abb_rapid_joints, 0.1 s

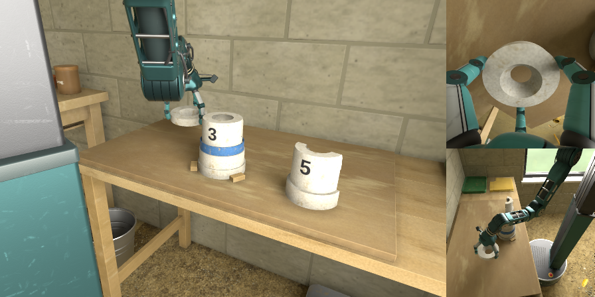R joints -50 26 81 -15 -63 -159, 447 392 124, 8 8 -99, -86 -50 -11, 122, tips 0 -70 153, 61 35 153, -59 34 153. Torso joints 717. Base. Camera -148 -420 412, 63 67 -38, 73 -68 2
MoveAbsJ [-49.7,26.2,81.2,-14.5,-63.0,-158.5], vmax, fine, tool0;
g_MoveTo 122.1;
Set_thumb [0.0,-69.7,153.0];
Set_index [60.8,35.1,153.2];
Set_middle [-59.0,34.1,152.8];
Set_torso [717.2];
Set_base [0.0,0.0,0.0];

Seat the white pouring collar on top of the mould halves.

MoveAbsJ [-48.9,19.8,99.0,-16.4,-69.0,-157.2], vmax, fine, tool0;
g_MoveTo 107.5;
Set_thumb [0.0,-64.2,153.5];
Set_index [52.2,29.6,154.2];
Set_middle [-49.5,28.1,153.8];
